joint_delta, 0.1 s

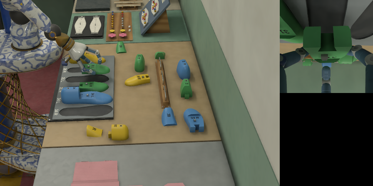R joints 104 37 58 136 -67 -8 -53, 427 -247 83, 71 2 -71, 31 89 34, 57, tips 0 -43 146, 38 23 147, -19 10 142. Torso joints 488. Base. Camera 597 -1958 1078, 1 83 -56, 100 -3 -2

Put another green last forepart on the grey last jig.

R457505429503549462434485t500515497i485480495m500500500 B500500500
